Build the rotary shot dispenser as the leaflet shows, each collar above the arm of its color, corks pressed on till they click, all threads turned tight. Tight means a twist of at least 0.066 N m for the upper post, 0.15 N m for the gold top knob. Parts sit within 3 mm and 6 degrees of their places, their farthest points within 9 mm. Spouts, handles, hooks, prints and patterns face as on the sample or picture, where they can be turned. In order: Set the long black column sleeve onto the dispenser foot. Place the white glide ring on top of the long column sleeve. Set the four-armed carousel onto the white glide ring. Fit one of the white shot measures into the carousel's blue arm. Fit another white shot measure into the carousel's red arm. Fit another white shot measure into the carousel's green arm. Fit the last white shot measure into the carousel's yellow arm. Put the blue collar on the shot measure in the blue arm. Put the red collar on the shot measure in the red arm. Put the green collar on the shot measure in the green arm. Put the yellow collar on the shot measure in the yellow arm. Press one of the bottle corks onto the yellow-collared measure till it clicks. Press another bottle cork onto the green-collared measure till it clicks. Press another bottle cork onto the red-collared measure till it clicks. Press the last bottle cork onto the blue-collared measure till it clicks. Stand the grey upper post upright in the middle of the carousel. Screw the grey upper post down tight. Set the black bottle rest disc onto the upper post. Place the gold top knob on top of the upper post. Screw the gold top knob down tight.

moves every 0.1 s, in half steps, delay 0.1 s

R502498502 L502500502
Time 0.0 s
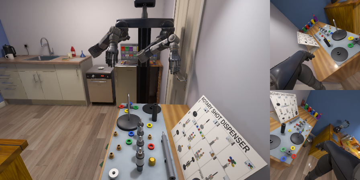C525 R463560494500600500491500400096t515488623i521606624m504606625r487607622l472604602e411549559 L567575499500600500509500600096t515512623i521394624m504394625r487393622l472396602e517560559

R502492502 L502494502
R502478502e500480498 L502478502e500480498
R502464502e500464500 L502464502e500464500
R502458504e500458500 L502458504e500458500
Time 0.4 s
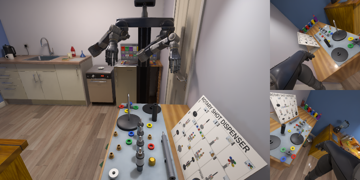C525 R463557493500600500491500400096t515488623i521606624m504606625r487607622l472604602e411547559 L567571499500600500509500600096t515512623i521394624m504394625r487393622l472396602e517558559

R502464504e502464500 L504464504e500462500
R502474504e502474502 L504476502e502472502
R502490502 L502492502e502490502
hold
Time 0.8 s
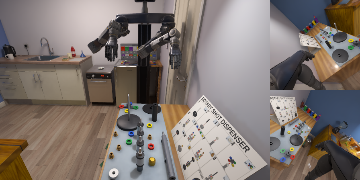C525 R463550494500600500491500400096t515488623i521606624m504606625r487607622l472604602e411540559 L567565499500600500509500600096t515512623i521394624m504394625r487393622l472396602e517550559

hold
hold
hold
R504498504
B500497503
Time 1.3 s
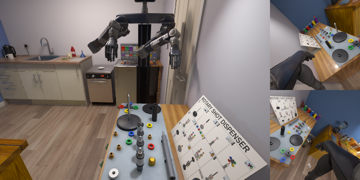C525 R463551494500600500491500400096t515488623i521606624m504606625r487607622l472604602e411540559 L567565499500600500509500600096t515512623i521394624m504394625r487393622l472396602e517550559

B501493507
B501489511
B502485514
B502481517
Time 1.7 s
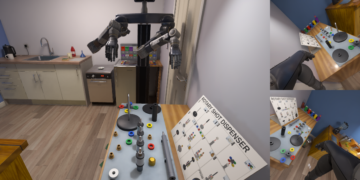C525 R464550493500600500493500400096t515488623i521606624m504606625r487607622l472604602e409540557 L567565500500600500507500600096t515512623i521394624m504394625r487393622l472396602e515550559

B503478521
B503475525
B503471528
B504467531
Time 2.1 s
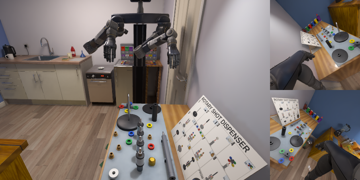C525 R461551489500600500499500400096t515488623i521606624m504606625r487607622l472604602e403540550 L564565502500600500501500600096t515512623i521394624m504394625r487393622l472396602e509550558

B505464534
B505461537
B505459540
B506456543
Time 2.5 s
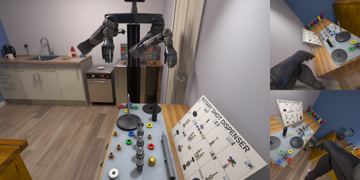C525 R459551482500600500509500400096t515488623i521606624m504606625r487607622l472604602e395540537 L560565507500600500491500600096t515512623i521394624m504394625r487393622l472396602e499550557

B507453545
B507450548
B508447550
B508445552
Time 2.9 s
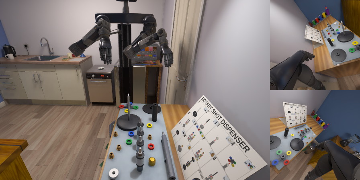C525 R457550474500600500523500403096t515488623i521606624m504606625r487607622l472604602e386540519 L553565512500600500477500597096t515512623i521394624m504394625r487393622l472396602e486550552

B508443554
B509442556
B510440558
B510439560
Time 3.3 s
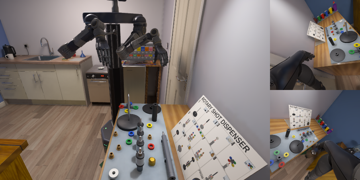C525 R455551462500600500539500408096t515488623i521606624m504606625r487607622l472604602e378540495 L544565516500600500461500592096t515512623i521394624m504394625r487393622l472396602e471550545

B509437561
B509436561
B510436562
B511435563
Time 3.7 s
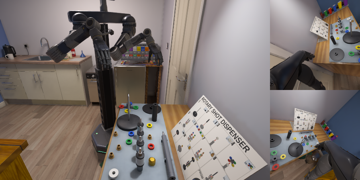C525 R456551450500600500555500417096t515488623i521606624m504606625r487607622l472604602e374540468 L534565519500600500445500583096t515512623i521394624m504394625r487393622l472396602e457550534

B510435563
B510434563
B510435563
B511435563
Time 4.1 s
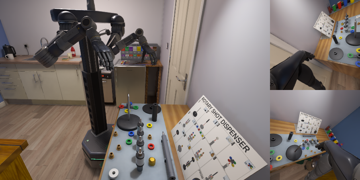C525 R460551437500600500570500429096t515488623i521606624m504606625r487607622l472604602e376540439 L523565520500600500430500571096t515512623i521394624m504394625r487393622l472396602e444550520

B510435562
B510436562
B510437561
B510438559
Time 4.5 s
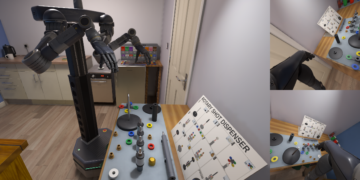C525 R466551426500600500583500444096t515488623i521606624m504606625r487607622l472604602e383540412 L511565519500600500417500556096t515512623i521394624m504394625r487393622l472396602e434550504

B509439558
B509441557
B508443555
B508445553
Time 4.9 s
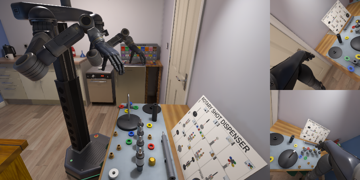C525 R473551416500600500591500459096t515488623i521606624m504606625r487607622l472604602e394540387 L501565516500600500409500540096t515512623i521394624m504394625r487393622l472396602e428550488

B508447551
B507449549
B507452546
B506455544
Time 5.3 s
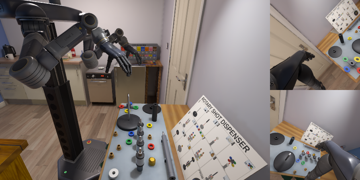C525 R481551409500600500597500474096t515488623i521606624m504606625r487607622l472604602e408540368 L493565512500600500403500525096t515512623i521394624m504394625r487393622l472396602e425550472

B506457541
B505460539
B505463535
B504467532
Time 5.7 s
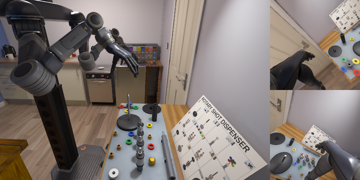C525 R488551404500600500599500487096t515488623i521606624m504606625r487607622l472604602e421540354 L487565508500600500401500513096t515512623i521394624m504394625r487393622l472396602e425550460

B504470529
B503473526
B503477522
B502481519
